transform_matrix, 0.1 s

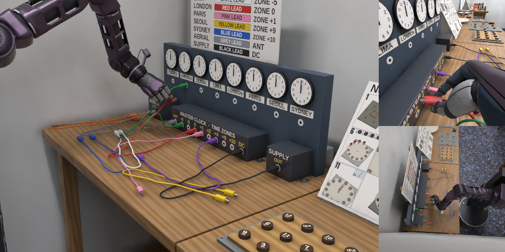R 185 -660 129, 10 -64 -76, -99 -16 1, 2, tips 10 27 105, 14 46 106, 6 37 54, -8 33 49, -18 33 44. Base. Camera -1141 -185 492, 88 -36 -31, -38 -93 0
matrix: 0.126 -0.987 0.100 0.185 -0.750 -0.160 -0.642 -0.660 0.650 0.006 -0.760 0.129; gripper: 0.002; thumb: 0.010 0.027 0.105; index: 0.014 0.046 0.106; middle: 0.006 0.037 0.054; ring: -0.008 0.033 0.049; little: -0.018 0.033 0.044
base: 0.000 0.000 0.000

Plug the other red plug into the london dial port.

matrix: 0.127 -0.987 0.095 0.185 -0.750 -0.158 -0.643 -0.662 0.650 0.010 -0.760 0.153; gripper: 0.000; thumb: 0.014 0.051 0.097; index: 0.018 0.023 0.096; middle: 0.006 0.038 0.052; ring: -0.009 0.034 0.048; little: -0.017 0.034 0.044
